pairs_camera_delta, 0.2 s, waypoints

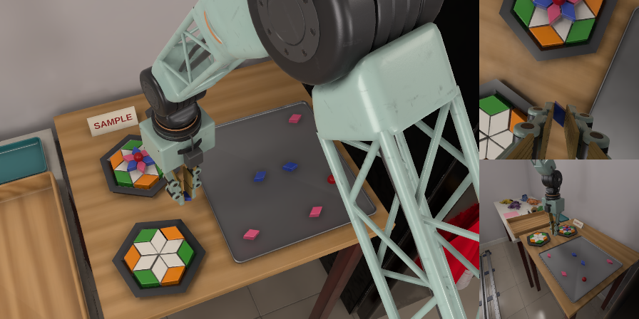R -124 71 1103, -4 58 81, 80 -47 37, 17. Camera 1026, 4 -59 -81

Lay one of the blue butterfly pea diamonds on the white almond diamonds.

position x=-22 y=+31 z=-23 rotation rx=-0.9 ry=+5.2 rz=+7.7 grip=-1
